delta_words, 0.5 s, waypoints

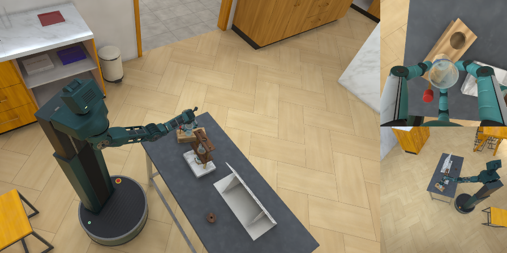R 124 1515 1155, 17 98 6, 31 0 -95, 52, tips 0 -35 152, 30 17 152, -29 16 152. Base. Camera 1640, 7 79 61, 100 -9 0

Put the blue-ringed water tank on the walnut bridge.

R up 21 near 1 tipaway 0 close 15t500516494i480488491m519489492 B500500500
